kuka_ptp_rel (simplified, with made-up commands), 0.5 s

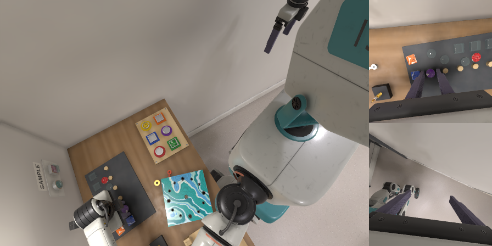R joints 14 108 7 119 -63 100 -150, 308 -404 223, 0 0 -100, 0 -100 0, 128. L joints 87 101 -93 108 -91 84 -95, 311 532 31, 0 0 -100, 98 -21 0, 39. Torso joints 315. Base. Camera 122 301 835, 32 -24 -92, -71 -70 -6

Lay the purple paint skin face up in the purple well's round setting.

R: PTP_REL {A1 -0.12, A2 0.08, A3 0.09, A4 0.00, A5 0.05, A6 -0.06, A7 0.02}
L: PTP_REL {A1 -0.06, A2 -0.07, A3 -0.06, A4 -0.12, A5 -0.01, A6 -0.07, A7 -0.06}
L: GRIP(25.8)
